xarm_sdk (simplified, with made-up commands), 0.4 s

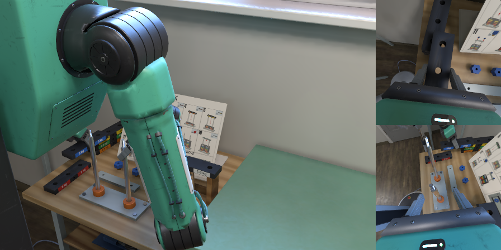R 405 31 239, 2 65 -76, 100 -2 1, 76. L 553 371 89, 48 -4 -87, -8 -100 0, 56. Base. Camera -443 -647 920, 77 42 -48, 48 -88 -1
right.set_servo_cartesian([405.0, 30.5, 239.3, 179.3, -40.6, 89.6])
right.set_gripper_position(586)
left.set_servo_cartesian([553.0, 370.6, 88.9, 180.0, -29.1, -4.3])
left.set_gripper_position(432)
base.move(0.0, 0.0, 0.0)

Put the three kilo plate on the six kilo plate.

right.set_servo_cartesian([404.3, 30.2, 239.5, 179.3, -40.6, 89.6])
left.set_servo_cartesian([609.8, 374.6, 102.6, 180.3, -29.8, -5.5])
left.set_gripper_position(353)
